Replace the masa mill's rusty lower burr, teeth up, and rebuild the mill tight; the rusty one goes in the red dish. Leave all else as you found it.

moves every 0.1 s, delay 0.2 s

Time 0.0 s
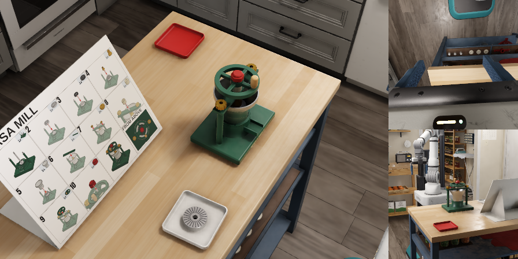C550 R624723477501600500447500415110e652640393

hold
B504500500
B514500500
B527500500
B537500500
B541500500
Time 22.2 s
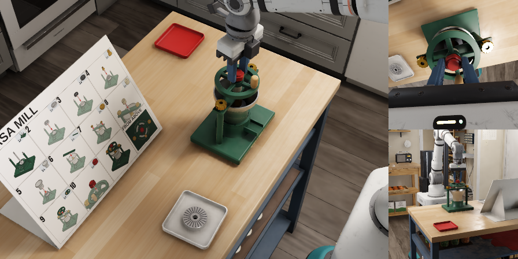C550 R529727483500600500569500573036e604644434

R500500500500523500500
R500500500500544500500
R500500500500556500500
R501499500500559500500
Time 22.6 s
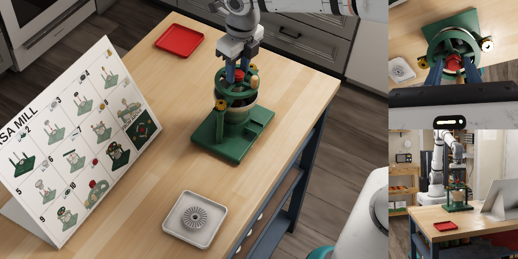C550 R529727483500600500577500564039e604644434

R500499500499559500500
R500500500499558500500
R500500500500558500500
R500500500500559500500
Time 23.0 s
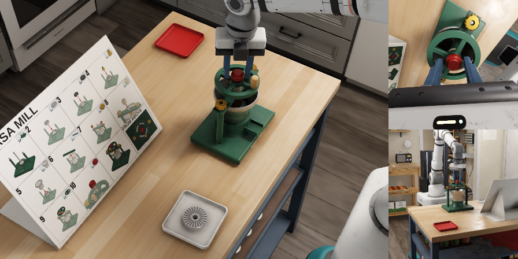C550 R529727483500600500599500487039e604644434

R500499500500559500500
R500500500499558500500
R500500500499558500500
R501500500499559500500
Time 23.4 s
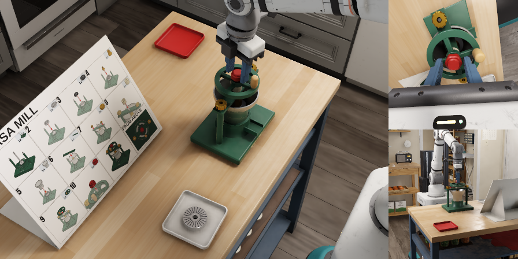C550 R529727483500600500557501418039e604644434

R500500500500559499500
R500500500500558499500
R500500500500558500500
R501500500499559501500
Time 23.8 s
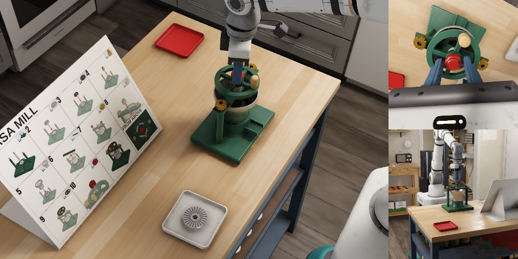C550 R530727483500600500477500403039e604644434

R500499500499559501500
R500500500499558500500
R500500500500558499500
R500500500500558500500
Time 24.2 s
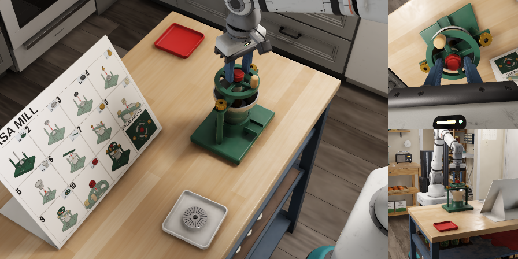C550 R530727483500600500412500452039e604644434

R500499499500558500500
R500500499499559500500
R500500500499559500500
R500500501500555500500
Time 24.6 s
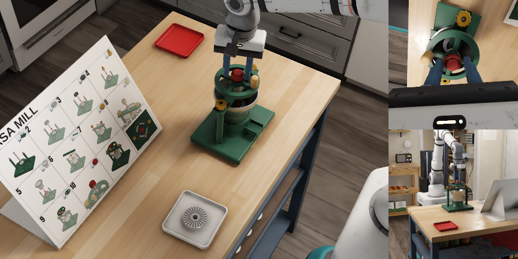C550 R529727483500600500405500533039e604644434

R500500500500535500500
R500500499500514500500
R500500500
R500499500500500500479
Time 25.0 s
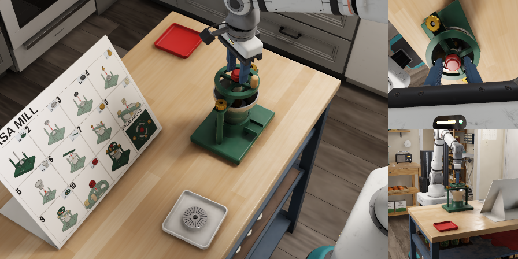C550 R529727483500600500450500587039e604644434

hold
R500500500
hold
hold
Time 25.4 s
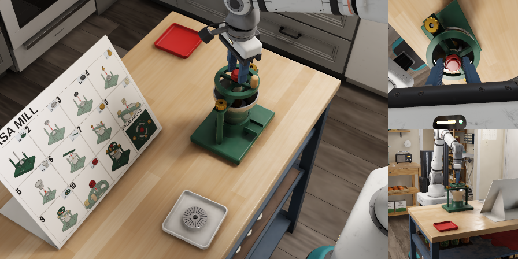C550 R529727483500600500452500588032e604644434

hold
R500500501501477500500
R500500501501454500500
R500500501500443500500
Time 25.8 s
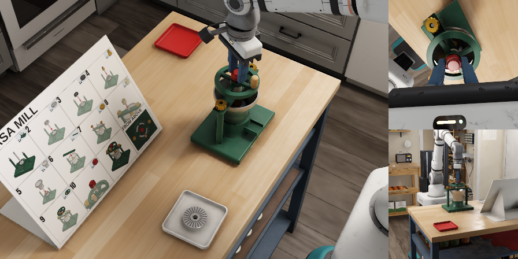C550 R529727483500600500450500587030e604644434

R500500501500442501500
R500500501501442501500
R499500501501442501500
R499500501501442501500
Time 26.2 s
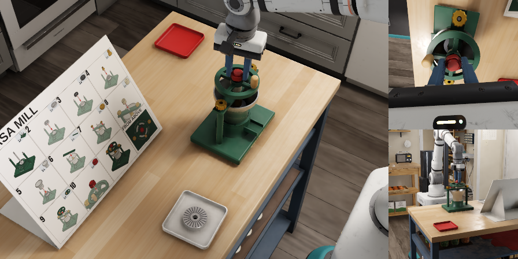C550 R530727482500600500403501525030e604644434

R499500501500442501500
R499500501500442501500
R499500501500442501500
R498500501500442501500
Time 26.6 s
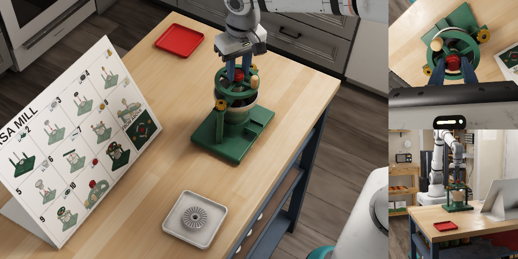C550 R530727483501600500416500446030e604644434

R498500501500442501500
R498500501500442501500
R498500500500442501500
R498500500500442501500
